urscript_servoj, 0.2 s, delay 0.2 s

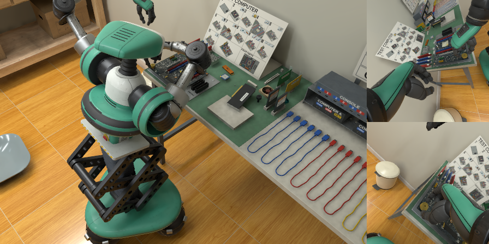R joints 129 -9 -90 105 74 -90 104, 356 201 900, 0 -1 -100, 98 19 0, 15, tips 16 27 124, 16 69 126, 7 45 63, -10 42 56, -22 41 51. L joints 28 126 -7 100 158 -70 -63, 455 365 1025, 1 0 -100, -49 87 -1, 13, tips 15 -33 125, 24 -61 126, 7 -61 126, -10 -41 66, -21 -39 59. Torso joints 129. Base. Camera -416 -951 1964, 44 51 -74, 76 -65 -1
servoj([2.2443, -0.1656, -1.5790, 1.8239, 1.2948, -1.5681, 1.8205]) # right
rq_move(215) # right
set_thumb([0.016, 0.027, 0.124]) # right
set_index([0.016, 0.069, 0.126]) # right
set_middle([0.007, 0.045, 0.063]) # right
set_ring([-0.010, 0.042, 0.056]) # right
set_little([-0.022, 0.041, 0.051]) # right
servoj([0.4892, 2.1935, -0.1229, 1.7398, 2.7535, -1.2293, -1.0935]) # left
rq_move(220) # left
set_thumb([0.015, -0.033, 0.125]) # left
set_index([0.024, -0.061, 0.126]) # left
set_middle([0.007, -0.061, 0.126]) # left
set_ring([-0.010, -0.041, 0.066]) # left
set_little([-0.021, -0.039, 0.059]) # left
set_torso([0.129])
set_base([0.000, 0.000, 0.0000])

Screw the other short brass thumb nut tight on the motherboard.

servoj([2.1112, 0.1000, -1.5492, 1.9349, 1.3238, -1.1026, 0.9206]) # right
rq_move(203) # right
set_thumb([0.015, 0.024, 0.124]) # right
set_index([0.016, 0.071, 0.126]) # right
set_middle([0.007, 0.044, 0.073]) # right
set_ring([-0.010, 0.041, 0.064]) # right
set_little([-0.021, 0.039, 0.058]) # right
servoj([0.4902, 2.1943, -0.1226, 1.7392, 2.7537, -1.2306, -1.0934]) # left
rq_move(219) # left
set_thumb([0.015, -0.032, 0.125]) # left
set_middle([0.007, -0.060, 0.126]) # left
set_little([-0.021, -0.040, 0.059]) # left
set_base([0.000, 0.000, -0.0004])
